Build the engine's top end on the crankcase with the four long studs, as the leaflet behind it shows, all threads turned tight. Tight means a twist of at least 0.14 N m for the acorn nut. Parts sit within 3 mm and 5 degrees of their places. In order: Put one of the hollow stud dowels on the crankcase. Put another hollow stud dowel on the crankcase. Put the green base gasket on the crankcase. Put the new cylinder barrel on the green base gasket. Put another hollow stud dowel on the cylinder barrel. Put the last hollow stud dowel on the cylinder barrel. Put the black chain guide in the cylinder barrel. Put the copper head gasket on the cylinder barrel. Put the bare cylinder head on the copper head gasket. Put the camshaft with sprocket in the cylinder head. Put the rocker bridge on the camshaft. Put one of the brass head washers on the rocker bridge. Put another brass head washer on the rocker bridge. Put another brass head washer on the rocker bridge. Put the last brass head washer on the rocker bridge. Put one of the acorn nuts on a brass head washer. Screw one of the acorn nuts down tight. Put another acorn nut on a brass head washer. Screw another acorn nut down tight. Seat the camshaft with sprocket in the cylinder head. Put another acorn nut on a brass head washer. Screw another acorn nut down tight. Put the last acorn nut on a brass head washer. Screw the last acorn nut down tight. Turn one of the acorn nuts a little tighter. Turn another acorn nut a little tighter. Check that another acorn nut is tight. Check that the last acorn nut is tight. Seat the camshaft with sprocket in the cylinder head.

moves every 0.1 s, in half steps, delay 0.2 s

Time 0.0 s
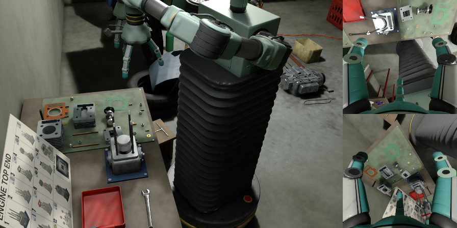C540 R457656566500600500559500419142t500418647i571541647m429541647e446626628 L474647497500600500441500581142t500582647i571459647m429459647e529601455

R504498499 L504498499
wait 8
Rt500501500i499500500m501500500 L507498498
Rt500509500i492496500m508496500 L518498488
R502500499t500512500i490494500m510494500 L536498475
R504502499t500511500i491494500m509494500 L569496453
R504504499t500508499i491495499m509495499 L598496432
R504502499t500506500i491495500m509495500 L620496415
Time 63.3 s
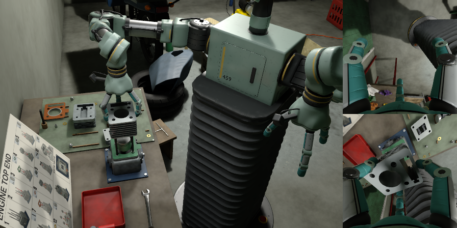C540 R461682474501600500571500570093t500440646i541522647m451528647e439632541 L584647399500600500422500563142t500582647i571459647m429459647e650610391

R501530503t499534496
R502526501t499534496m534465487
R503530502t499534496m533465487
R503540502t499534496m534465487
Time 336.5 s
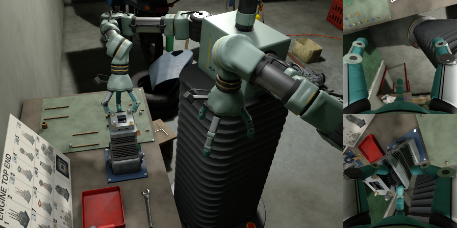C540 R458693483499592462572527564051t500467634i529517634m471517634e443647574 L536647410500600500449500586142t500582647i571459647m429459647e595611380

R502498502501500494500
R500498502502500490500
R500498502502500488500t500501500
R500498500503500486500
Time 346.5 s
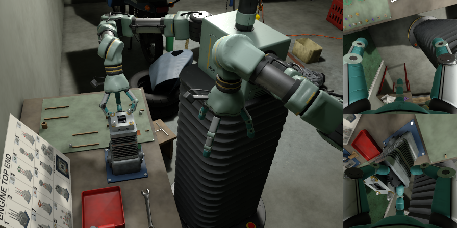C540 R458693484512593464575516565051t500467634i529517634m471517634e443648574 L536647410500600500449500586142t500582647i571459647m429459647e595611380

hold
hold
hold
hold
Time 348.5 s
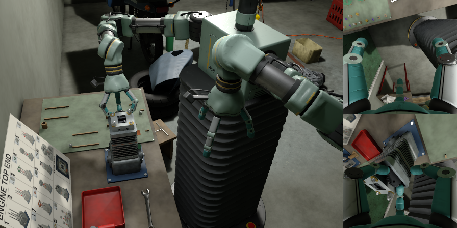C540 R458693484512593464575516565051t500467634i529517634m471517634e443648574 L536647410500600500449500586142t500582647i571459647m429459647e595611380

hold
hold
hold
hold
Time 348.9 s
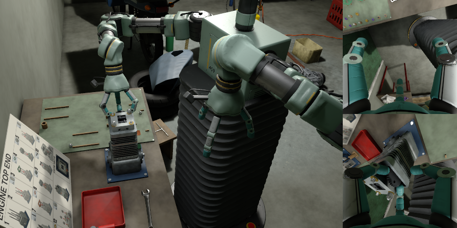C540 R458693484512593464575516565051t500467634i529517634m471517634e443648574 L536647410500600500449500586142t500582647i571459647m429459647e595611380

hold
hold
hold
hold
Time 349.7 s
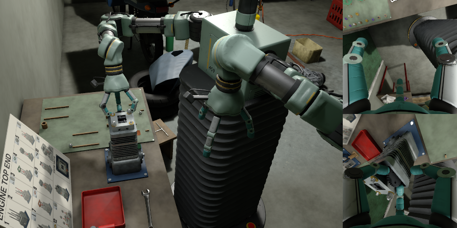C540 R458693484512593464575516565051t500467634i529517634m471517634e443648574 L536647410500600500449500586142t500582647i571459647m429459647e595611380

hold
hold
hold
hold
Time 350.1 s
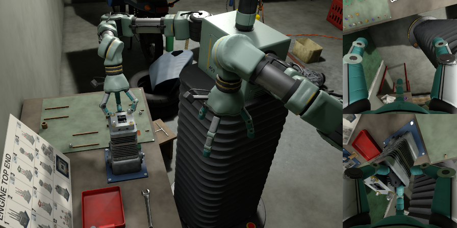C540 R458693484512593464575516565051t500467634i529517634m471517634e443648574 L536647410500600500449500586142t500582647i571459647m429459647e595611380

hold
hold
hold
hold
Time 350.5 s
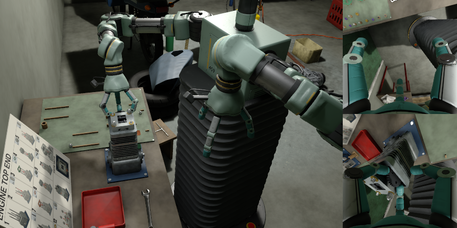C540 R458693484512593464575516565051t500467634i529517634m471517634e443648574 L536647410500600500449500586142t500582647i571459647m429459647e595611380

hold
hold
hold
hold
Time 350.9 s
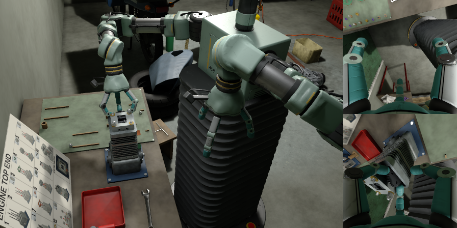C540 R458693484512593464575516565051t500467634i529517634m471517634e443648574 L536647410500600500449500586142t500582647i571459647m429459647e595611380

hold
hold
hold
hold
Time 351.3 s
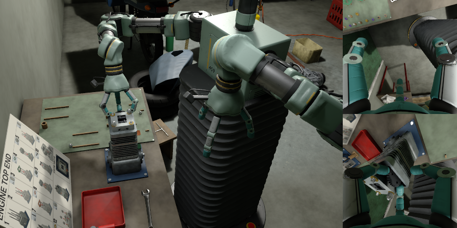C540 R458693484512593464575516565051t500467634i529517634m471517634e443648574 L536647410500600500449500586142t500582647i571459647m429459647e595611380

hold
hold
hold
hold
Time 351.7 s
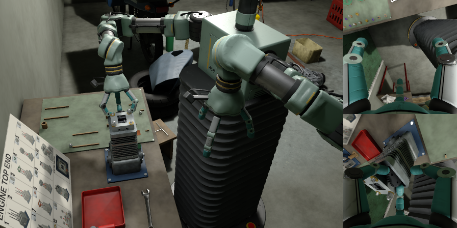C540 R458693484512593464575516565051t500467634i529517634m471517634e443648574 L536647410500600500449500586142t500582647i571459647m429459647e595611380

hold
hold
hold
hold
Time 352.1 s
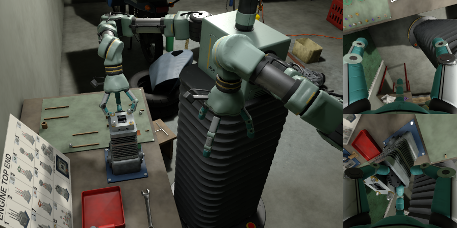C540 R458693484512593464575516565051t500467634i529517634m471517634e443648574 L536647410500600500449500586142t500582647i571459647m429459647e595611380

hold
hold
hold
hold
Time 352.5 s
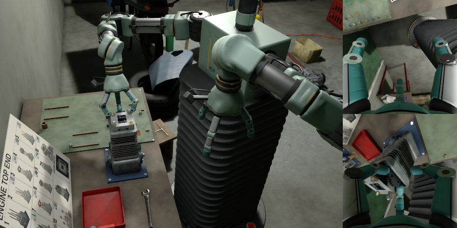C540 R458693484512593464575516565051t500467634i529517634m471517634e443648574 L536647410500600500449500586142t500582647i571459647m429459647e595611380

hold
hold
hold
hold
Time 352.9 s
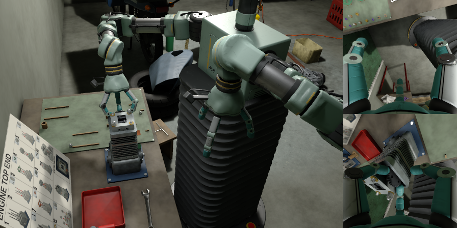C540 R458693484512593464575516565051t500467634i529517634m471517634e443648574 L536647410500600500449500586142t500582647i571459647m429459647e595611380

hold
hold
hold
hold
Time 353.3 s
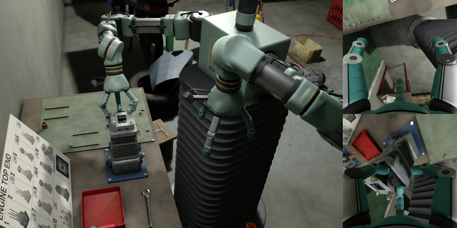C540 R458693484512593464575516565051t500467634i529517634m471517634e443648574 L536647410500600500449500586142t500582647i571459647m429459647e595611380

hold
hold
hold
hold
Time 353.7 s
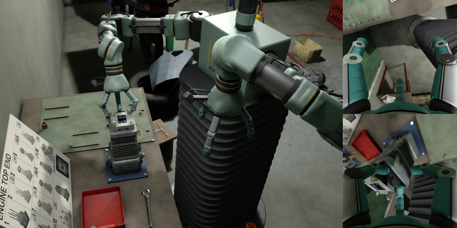C540 R458693484512593464575516565051t500467634i529517634m471517634e443648574 L536647410500600500449500586142t500582647i571459647m429459647e595611380

hold
hold
hold
hold
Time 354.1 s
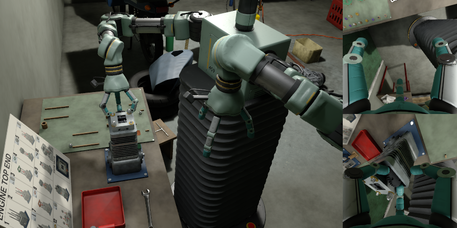C540 R458693484512593464575516565051t500467634i529517634m471517634e443648574 L536647410500600500449500586142t500582647i571459647m429459647e595611380

hold
hold
hold
hold
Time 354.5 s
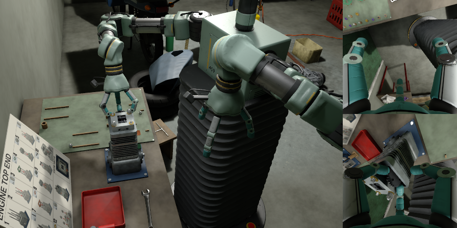C540 R458693484512593464575516565051t500467634i529517634m471517634e443648574 L536647410500600500449500586142t500582647i571459647m429459647e595611380

hold
hold
hold
hold
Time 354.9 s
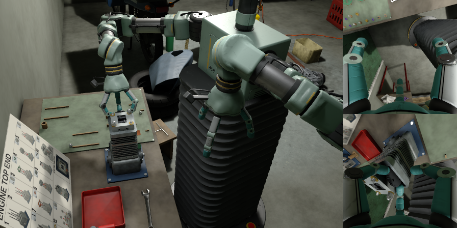C540 R458693484512593464575516565051t500467634i529517634m471517634e443648574 L536647410500600500449500586142t500582647i571459647m429459647e595611380

hold
hold
hold
hold
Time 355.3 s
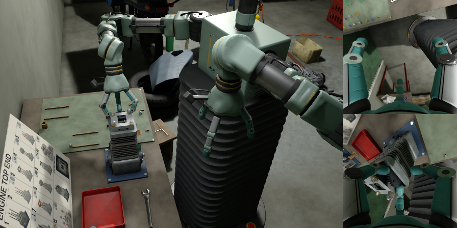C540 R458693484512593464575516565051t500467634i529517634m471517634e443648574 L536647410500600500449500586142t500582647i571459647m429459647e595611380

hold
hold
hold
hold
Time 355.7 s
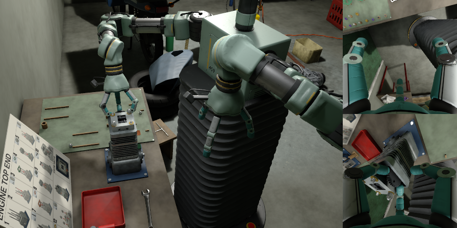C540 R458693484512593464575516565051t500467634i529517634m471517634e443648574 L536647410500600500449500586142t500582647i571459647m429459647e595611380

hold
hold
hold
hold
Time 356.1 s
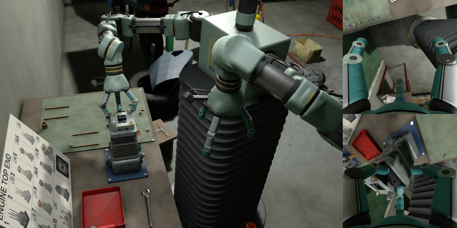C540 R458693484512593464575516565051t500467634i529517634m471517634e443648574 L536647410500600500449500586142t500582647i571459647m429459647e595611380

hold
hold
hold
hold
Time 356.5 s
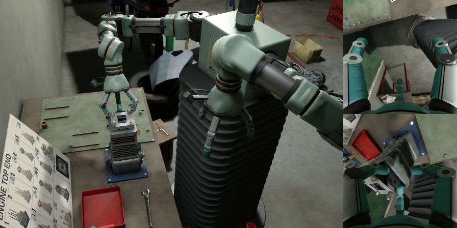C540 R458693484512593464575516565051t500467634i529517634m471517634e443648574 L536647410500600500449500586142t500582647i571459647m429459647e595611380

hold
hold
hold
hold
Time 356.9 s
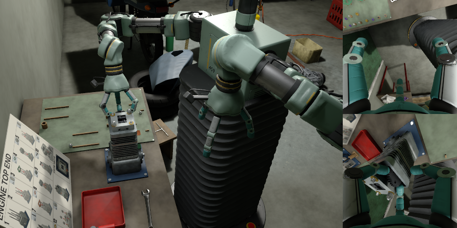C540 R458693484512593464575516565051t500467634i529517634m471517634e443648574 L536647410500600500449500586142t500582647i571459647m429459647e595611380

hold
hold
R504500503
hold
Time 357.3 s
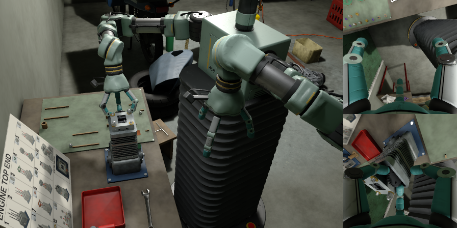C540 R458693484512593464575516565051t500467634i529517634m471517634e443648574 L536647410500600500449500586142t500582647i571459647m429459647e595611380

R506500503
hold
hold
R504500501
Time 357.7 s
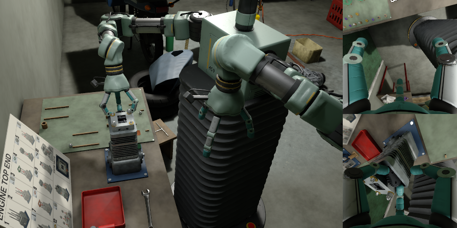C540 R458693484512593464575516564051t500467634i529517634m471517634e443648574 L535647410500600500449500586142t500582647i571459647m429459647e595611380

hold
hold
hold
hold
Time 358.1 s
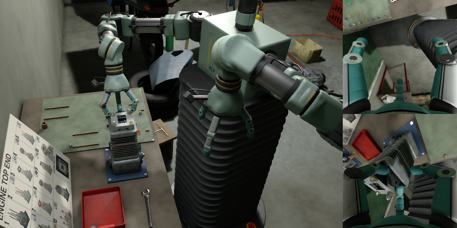C540 R458693484511593464575516564051t500467634i529517634m471517634e443648574 L536647410500600500449500586142t500582647i571459647m429459647e595611380

hold
hold
hold
hold
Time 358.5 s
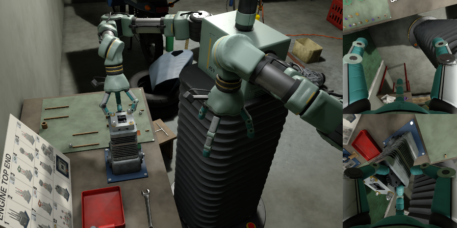C540 R458693484511593464575516564051t500467634i529517634m471517634e443648574 L536647410500600500449500586142t500582647i571459647m429459647e595611380

hold
hold
hold
hold
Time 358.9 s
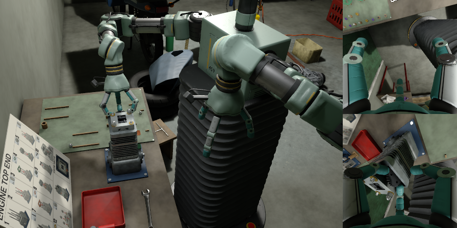C540 R458693484511593464575516564051t500467634i529517634m471517634e443648574 L536647410500600500449500586142t500582647i571459647m429459647e595611380

hold
hold
hold
hold
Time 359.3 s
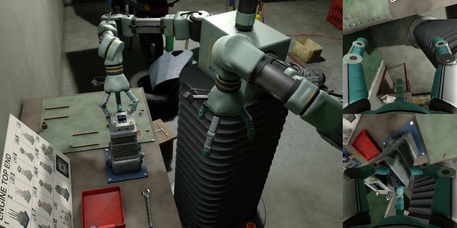C540 R458693484511593464575516564051t500467634i529517634m471517634e443648574 L536647410500600500449500586142t500582647i571459647m429459647e595611380

hold
hold
hold
hold
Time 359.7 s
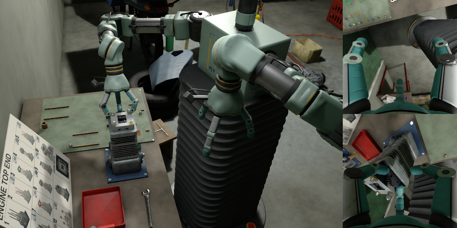C540 R458693484511593464575516564051t500467634i529517634m471517634e443648574 L536647410500600500449500586142t500582647i571459647m429459647e595611380

hold
hold
hold
hold
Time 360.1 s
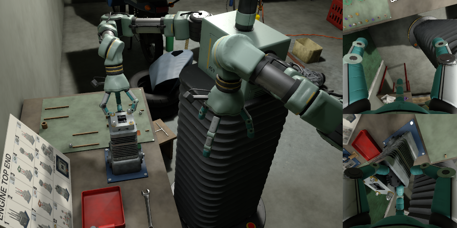C540 R458693484511593464575516564051t500467634i529517634m471517634e443648574 L536647410500600500449500586142t500582647i571459647m429459647e595611380

hold
hold
hold
hold
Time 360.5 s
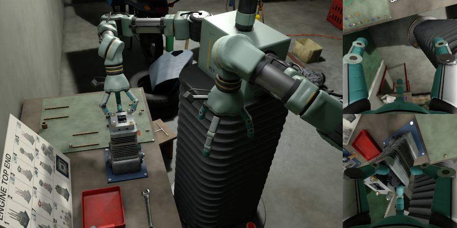C540 R458693484511593464575516564051t500467634i529517634m471517634e443648574 L536647410500600500449500586142t500582647i571459647m429459647e595611380

hold
hold
hold
hold
